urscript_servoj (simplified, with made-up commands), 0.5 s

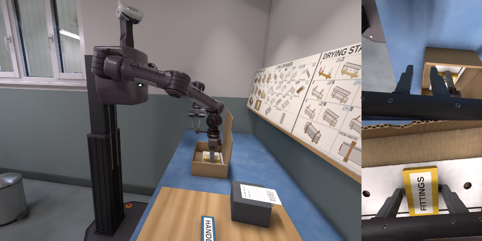R joints 78 -3 -110 53 -67 1 147, 528 17 33, 0 0 -100, -1 100 0, 70. L joints 60 69 -72 112 -69 6 40, 417 210 149, 0 -42 -91, 100 0 0, 30. Torso joints 778. Base. Camera 497 -876 437, -16 96 -22, 98 17 3
right: servoj([1.3558, -0.0446, -1.9203, 0.9178, -1.1689, 0.0213, 2.5638])
right: rq_move(92)
left: servoj([1.0479, 1.1961, -1.2508, 1.9495, -1.1962, 0.0973, 0.6953])
left: rq_move(186)
set_torso([0.778])
set_base([0.000, 0.000, 0.0000])

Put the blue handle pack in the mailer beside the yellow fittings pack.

right: servoj([1.3567, -0.0350, -1.9183, 0.9332, -1.1686, 0.0160, 2.5680])
set_base([0.000, 0.000, 0.0001])
